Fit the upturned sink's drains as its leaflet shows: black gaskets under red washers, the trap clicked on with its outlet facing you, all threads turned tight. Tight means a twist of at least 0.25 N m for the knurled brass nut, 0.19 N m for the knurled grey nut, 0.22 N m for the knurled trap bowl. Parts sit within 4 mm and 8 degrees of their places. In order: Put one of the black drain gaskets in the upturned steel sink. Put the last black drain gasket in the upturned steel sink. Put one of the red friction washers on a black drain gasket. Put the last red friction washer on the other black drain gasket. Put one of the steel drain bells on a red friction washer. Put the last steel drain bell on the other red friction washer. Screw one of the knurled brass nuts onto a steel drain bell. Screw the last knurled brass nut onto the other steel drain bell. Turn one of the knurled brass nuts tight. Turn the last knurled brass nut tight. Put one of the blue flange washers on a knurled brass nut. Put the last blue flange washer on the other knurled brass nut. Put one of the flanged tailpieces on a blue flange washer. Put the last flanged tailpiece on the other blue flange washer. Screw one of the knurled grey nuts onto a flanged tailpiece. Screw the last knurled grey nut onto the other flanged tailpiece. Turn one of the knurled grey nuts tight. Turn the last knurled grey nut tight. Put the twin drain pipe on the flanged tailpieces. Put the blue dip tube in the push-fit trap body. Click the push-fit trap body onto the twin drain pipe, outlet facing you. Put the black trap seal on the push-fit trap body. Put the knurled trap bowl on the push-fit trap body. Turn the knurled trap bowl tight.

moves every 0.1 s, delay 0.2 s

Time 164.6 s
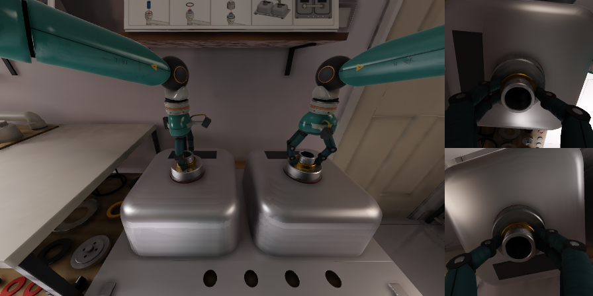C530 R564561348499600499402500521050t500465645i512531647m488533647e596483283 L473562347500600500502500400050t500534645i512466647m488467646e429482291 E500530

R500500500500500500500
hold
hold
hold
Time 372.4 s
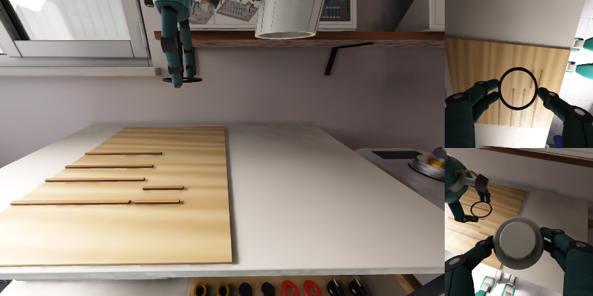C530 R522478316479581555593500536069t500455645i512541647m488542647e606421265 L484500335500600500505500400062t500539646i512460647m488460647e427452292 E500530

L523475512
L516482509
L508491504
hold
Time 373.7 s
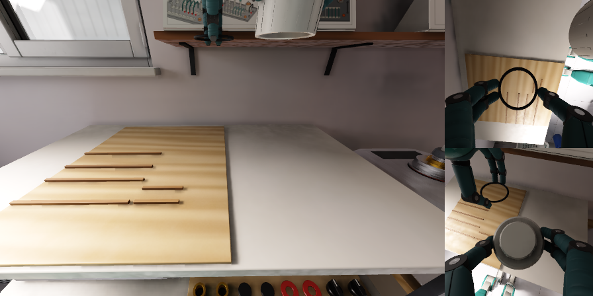C530 R522478316479581555593500536069t500455645i512541647m488542647e606421265 L497486341500600501505501400062t500539646i512460647m488460647e443445292 E500530

B501490500
B501488500
R500500500 L500500501 B500485500
B500483500
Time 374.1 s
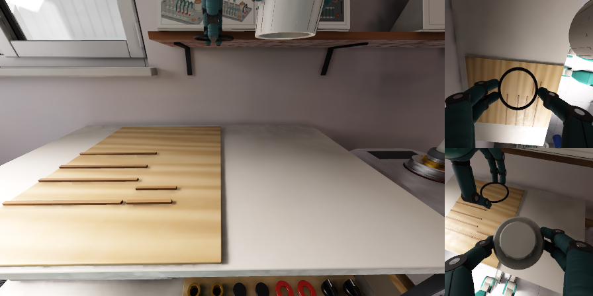C530 R522478316479581555593500536069t500455645i512541647m488542647e605421265 L497486341500600501505501400062t500539646i512460647m488460647e442445292 E500530

B501482500
B501480500
B501478500
B500476500
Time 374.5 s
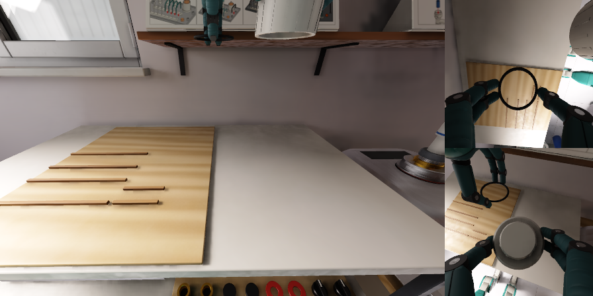C530 R522478316479581555593500536069t500455645i512541647m488542647e605421265 L497486341500600501505501400062t500539646i512460647m488460647e442445292 E500530

B500475500
B501473500
B501472500
B501470500
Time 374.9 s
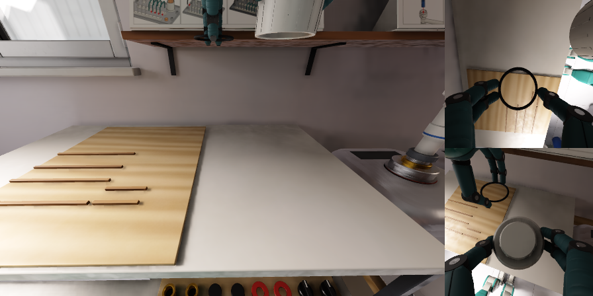C530 R522478316479581555593500536069t500455645i512541647m488542647e604421265 L497486341500600501505501400062t500539646i512460647m488460647e441445292 E500530

B501469500
B501467500
B501466500
B501465500
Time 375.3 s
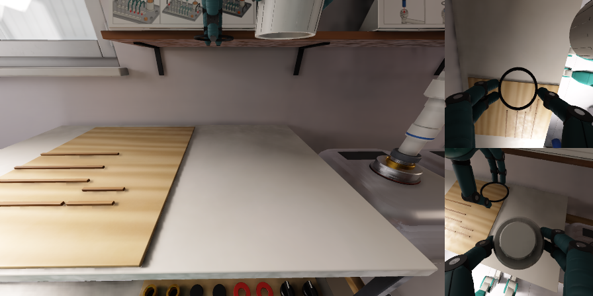C530 R522478316479581555593500536069t500455645i512541647m488542647e604421265 L497486341500600501505501400062t500539646i512460647m488460647e441445292 E500530

B501465500
B501464501
B501463501
B501462500
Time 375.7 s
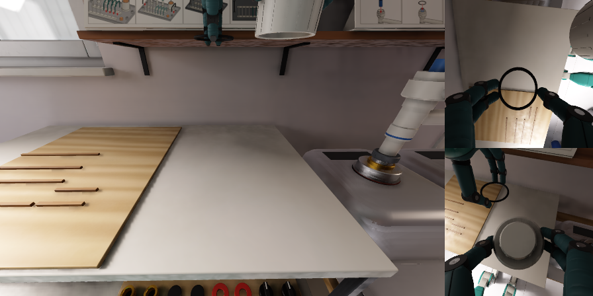C530 R522478316479581555593500536069t500455645i512541647m488542647e606421265 L497486341500600501505501400062t500539646i512460647m488460647e443445292 E500530

L501500500 B501461500
B502460500
B502460500
B501460500
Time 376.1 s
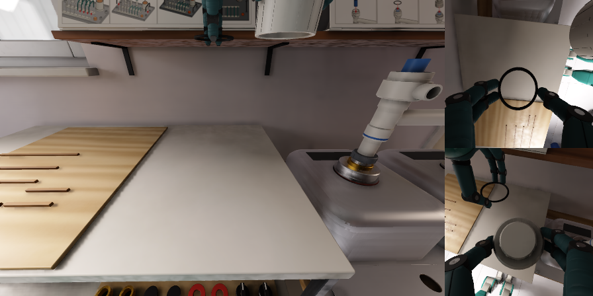C530 R522478316479581555593500536069t500455645i512541647m488542647e604421265 L497486341500600501505501400062t500539646i512460647m488460647e441445292 E500530

B501460500
B501460500
B501460500
B501460500
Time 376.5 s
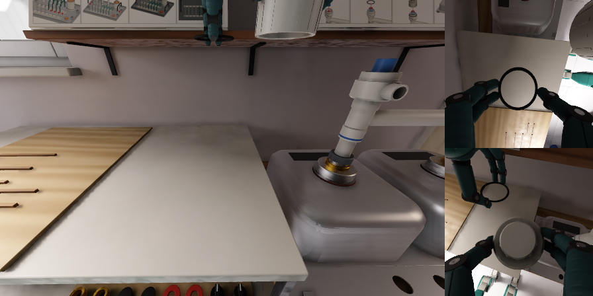C530 R522478316479581555593500536069t500455645i512541647m488542647e606421265 L497486341500600501505501400062t500539646i512460647m488460647e443445292 E500530

B501460500
B501460500
B501460500
B501461500
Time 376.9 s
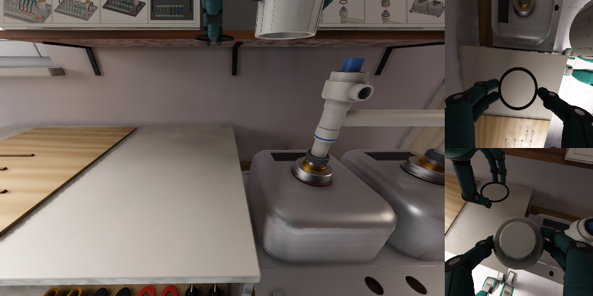C530 R522478316479581555593500536069t500455645i512541647m488542647e604421265 L497486341500600501505501400062t500539646i512460647m488460647e441445292 E500530

B502461500
B502462500
B501463500
B501464500
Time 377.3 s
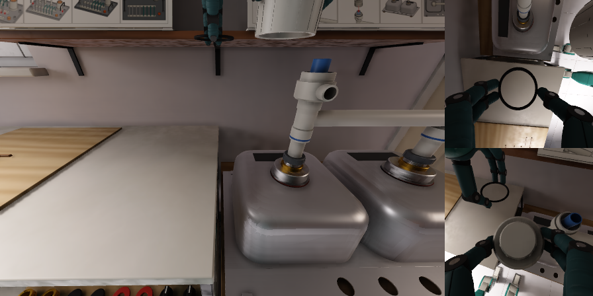C530 R522478316479581555593500536069t500455645i512541647m488542647e606421265 L497486341500600501505501400062t500539646i512460647m488460647e443445292 E500530

B501465500
B501466500
B501468500
B501469500
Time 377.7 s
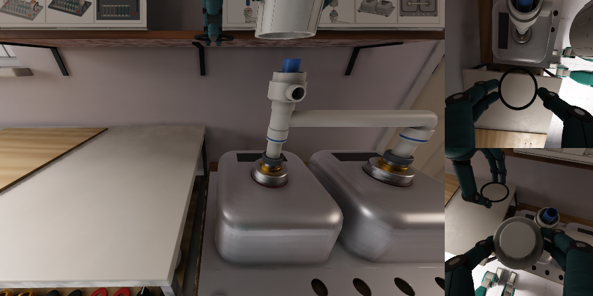C530 R522478316479581555593500536069t500455645i512541647m488542647e606421265 L497486341500600501505501400062t500539646i512460647m488460647e443445292 E500530

B501470500
B501471501
B501472501
B501474500
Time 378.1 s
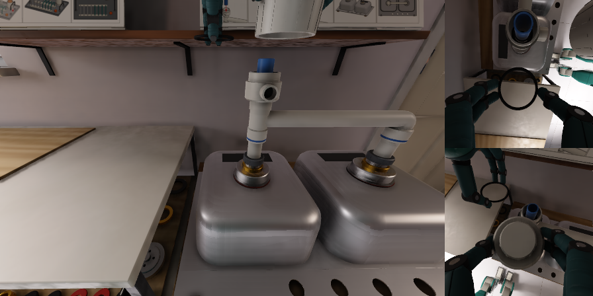C530 R522478316479581555593500536069t500455645i512541647m488542647e606421265 L497486341500600501505501400062t500539646i512460647m488460647e443445292 E500530

B500476500
B500478500
B501479500
B501481500
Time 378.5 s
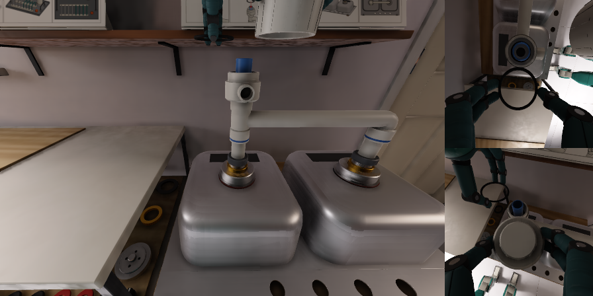C530 R522478316479581555593500536069t500455645i512541647m488542647e604421265 L497486341500600501505501400062t500539646i512460647m488460647e442445292 E500530

B500483500
B500485500
B501486500
B501488500
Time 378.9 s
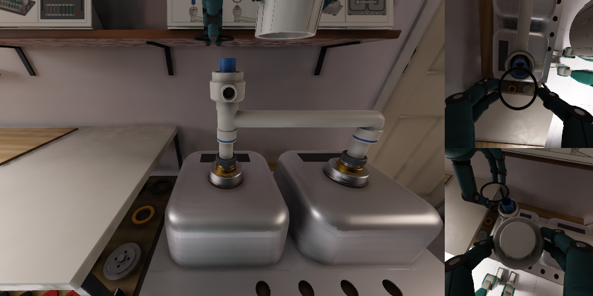C530 R522478316479581555593500536069t500455645i512541647m488542647e605421265 L497486341500600501505501400062t500539646i512460647m488460647e442445292 E500530

B500490500
B500493500
B500495500
B500497500
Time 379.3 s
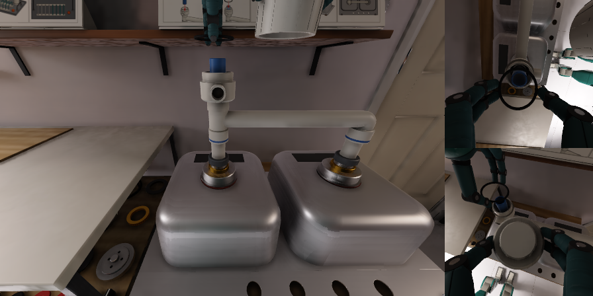C530 R522478316479581555593500536069t500455645i512541647m488542647e605421265 L497486341500600501505501400062t500539646i512460647m488460647e442445292 E500530

hold
hold
hold
L500509499499500500500
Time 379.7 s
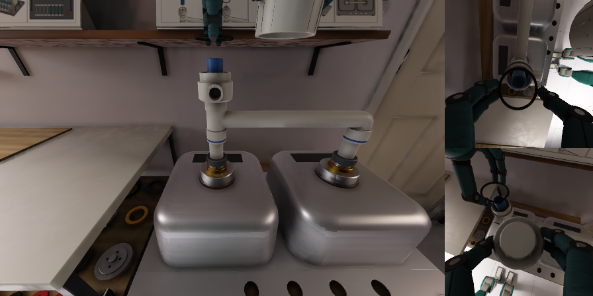C530 R522478316479581555593500536069t500455645i512541647m488542647e606421265 L497486341500600501505501400062t500539646i512460647m488460647e443445292 E500530

L500518499
L500523500499500500500
L500521501
L500516500
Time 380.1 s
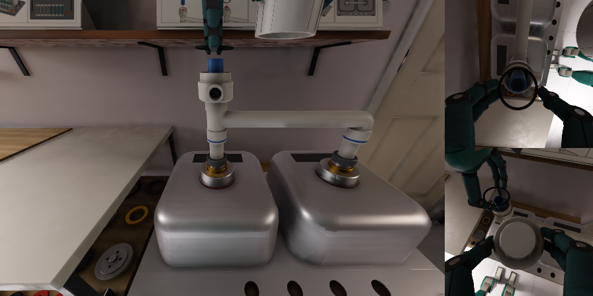C530 R522478316479581555593500536069t500455645i512541647m488542647e606421265 L497491341500600500505500400062t500539646i512460647m488460647e442447292 E500530

L500509499
L500505500
hold
L500502500
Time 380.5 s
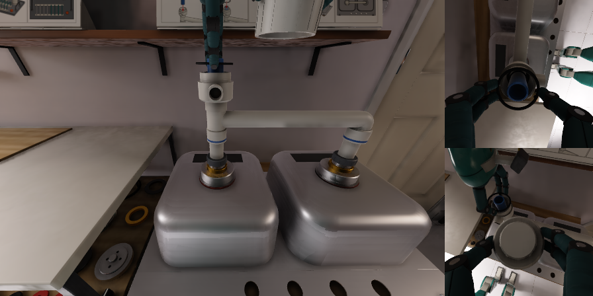C530 R522478316479581555593500536069t500455645i512541647m488542647e606421265 L497497341500600500505500400063t500540646i512459647m488460647e441451293 E500530

L500502500
L500502500
L500502500t500496499i500503499m500503500
hold
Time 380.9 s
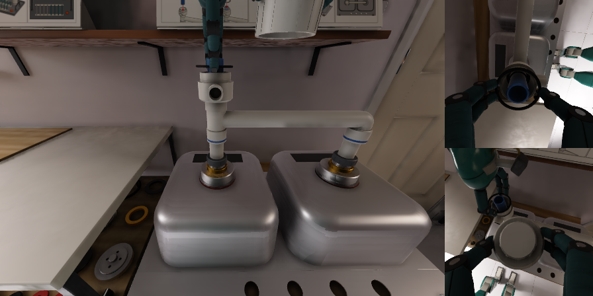C530 R522478316479581555593500536069t500455645i512541647m488542647e606421265 L497498341500600500505500400065t500541646i512459647m488459647e441452293 E500530

L500502500
hold
L500502500
L500502500
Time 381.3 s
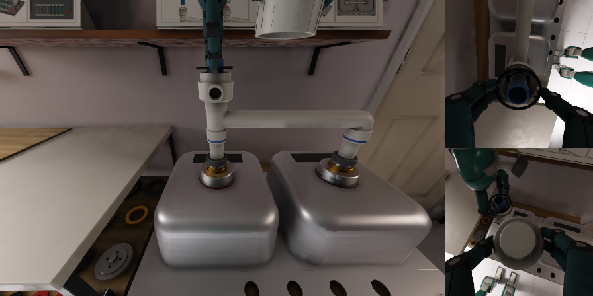C530 R522478316479581555593500536069t500455645i512541647m488542647e606421265 L497499341500600500505500400068t500543645i512458647m488458647e441452293 E500530

L500502500
L500502500
L500502500
L500502500
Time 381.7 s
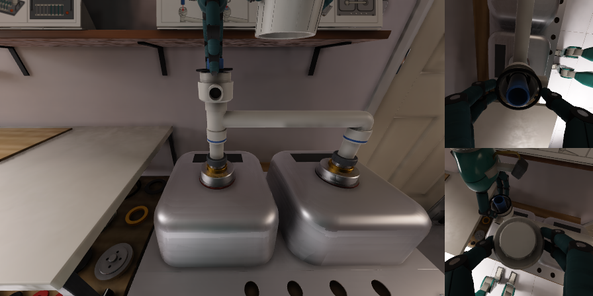C530 R522478316479581555593500536069t500455645i512541647m488542647e606421265 L497500341500600500505500400070t500544645i512457646m488457647e441453293 E500530

L500503500
L500504500
L500504500
hold
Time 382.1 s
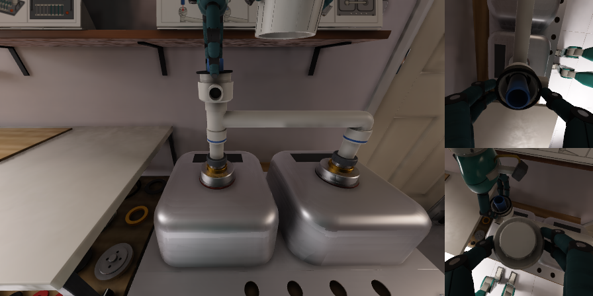C530 R522478316479581555593500536069t500455645i512541647m488542647e606421265 L497501341500600500505500400071t500545645i512456646m488456647e440453293 E500530

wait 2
Lt500496500i500503500m500503500
L500500500t500501500i500500501m500501500
L500499500t500502500i500499500m500499500
Lt500503500i500497500m500497500
L500497500
L500494500
L500492500
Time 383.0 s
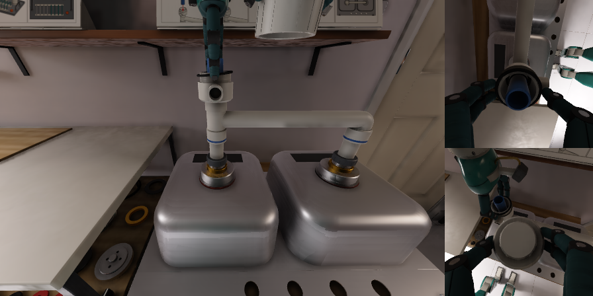C530 R522478316479581555593500536069t500455645i512541647m488542647e606421265 L497502341500600500505500400075t500547645i512454647m488455647e440454293 E500530

L500491500
L500492500
L500493500
L500496500
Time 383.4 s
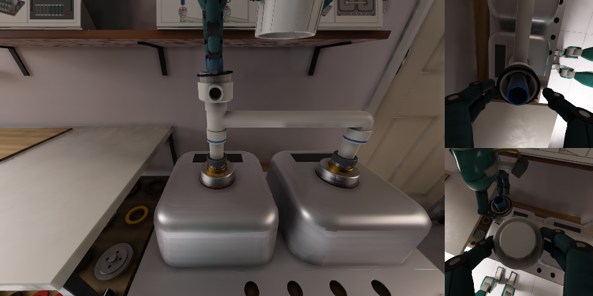C530 R522478316479581555593500536069t500455645i512541647m488542647e606421265 L497498341500600500505500400078t500548645i512453646m488453647e441451293 E500530

hold
hold
L500502499t500495500i500504500m500504500
L501503499500500499500t500494500i500505500
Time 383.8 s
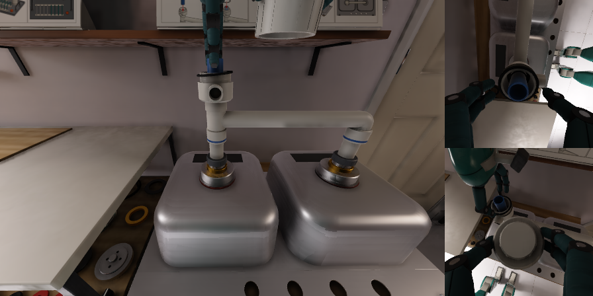C530 R522478316479581555593500536069t500455645i512541647m488542647e606421265 L497497341500600500505500400078t500548645i512453646m488453647e441451293 E500530

L500505500t500495500i500505500m500504500
L500506500t500496500i500505500m500505500
L500506500t500499500i500501500m500501500
L500505500t500495500i500504500m500503500
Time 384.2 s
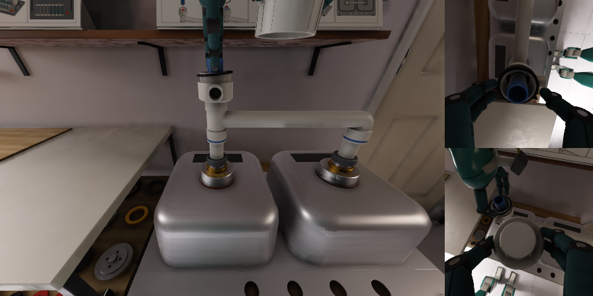C530 R522478316479581555593500536069t500455645i512541647m488542647e606421265 L497499341501600500505500400068t500542645i512458646m488457647e440452293 E500530

L500505500t500499500i500501500m500501500
L500506500t500496500i500504500m500504500
L500508500t500495500i500505500
L500509500t500494500i500506500m500504500
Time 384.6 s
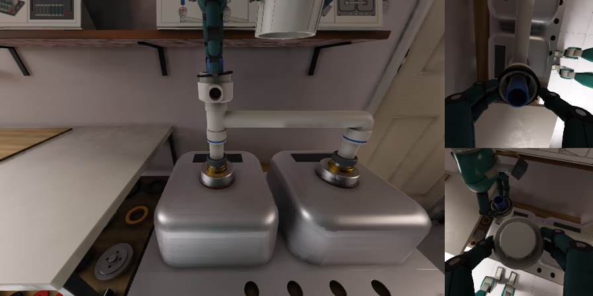C530 R522478316479581555593500536069t500455645i512541647m488542647e606421265 L497500341501600500505500400065t500541645i512459646m488459647e440453293 E500530

L500509500
L500509500i500505500m500504499
L500509500t500497500i500504500m500503500
L500508500t500498500i500503500m500502500
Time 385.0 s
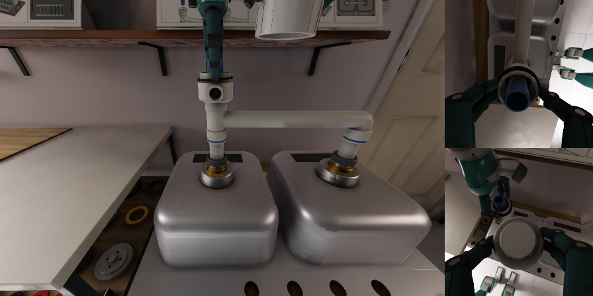C530 R522478316479581555593500536069t500455645i512541647m488542647e606421265 L497502341501600500505500400063t500540646i512460646m488460647e440454293 E500530

Li500502500m500501500
Lt500499500
L499504500
L499501500t500497499i500503500m500502500
L500499500t500495499i500504500m500503500
L500497500i500505500m500504500
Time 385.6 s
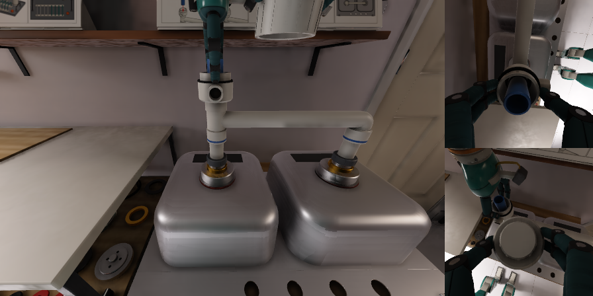C530 R522478316479581555593500536069t500455645i512541647m488542647e606421265 L497503341501600500505500400064t500541646i512459646m488459646e440455294 E500530

Lt500495500
Lt500496500i500503500m500503500
Lt500497500m500502500
Lt500498500i500502500m500501500
